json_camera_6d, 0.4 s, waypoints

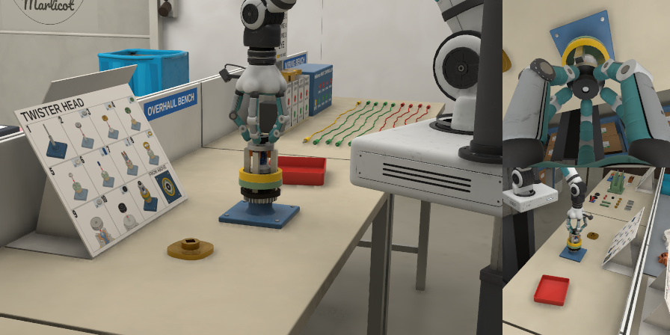R 21 -70 1574, -1 97 24, 100 1 -1, 40, tips 0 -28 147, 27 -9 146, 16 23 147, -16 23 147, -27 -9 146. Camera 490, 1 -97 -24
{"arm": {"position": [0.021, -0.070, 1.574], "rotation": [0.014, -0.242, 0.970, 1.000, 0.009, -0.013], "gripper": 0.040, "thumb": [0.000, -0.028, 0.147], "index": [0.027, -0.009, 0.146], "middle": [0.016, 0.023, 0.147], "ring": [-0.016, 0.023, 0.147], "little": [-0.027, -0.009, 0.146]}}

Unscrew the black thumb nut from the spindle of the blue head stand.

{"arm": {"position": [0.021, -0.069, 1.574], "rotation": [0.444, -0.214, 0.870, 0.896, 0.110, -0.430], "gripper": 0.040, "thumb": [0.000, -0.028, 0.147], "index": [0.026, -0.008, 0.146], "middle": [0.017, 0.023, 0.147], "ring": [-0.016, 0.022, 0.147], "little": [-0.026, -0.009, 0.146]}}
